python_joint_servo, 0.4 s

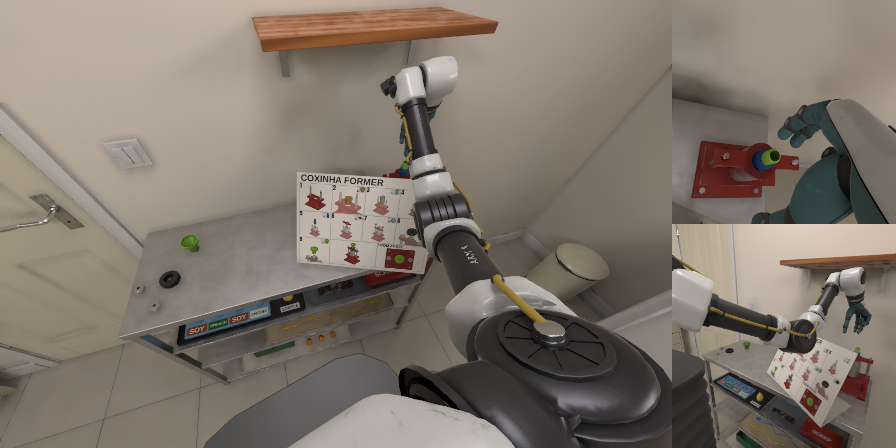R joints 54 34 71 14 -99 18, 556 -531 311, -10 9 -99, 81 -57 -13, 73, tips 15 2 124, 24 90 125, 6 91 125, -10 40 66, -21 39 60. Torso joints 447. Base. Head -27 48. Camera 63 -45 698, 59 -30 -75, -45 -89 0
arm.servo_j([0.946, 0.585, 1.235, 0.238, -1.725, 0.316])
arm.gripper.move(0.073)
arm.move_thumb(0.015, 0.002, 0.124)
arm.move_index(0.024, 0.090, 0.125)
arm.move_middle(0.006, 0.091, 0.125)
arm.move_ring(-0.010, 0.040, 0.066)
arm.move_little(-0.021, 0.039, 0.060)
torso.move(0.447)
base.move(0.000, 0.000, 0.000)
head.move(-0.471, 0.838)

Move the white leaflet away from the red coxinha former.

arm.servo_j([0.940, 0.579, 1.259, 0.230, -1.740, 0.324])
arm.gripper.move(0.074)
arm.move_thumb(0.015, 0.003, 0.124)
arm.move_index(0.024, 0.091, 0.125)
arm.move_ring(-0.010, 0.040, 0.065)
base.move(-0.013, 0.067, -0.001)
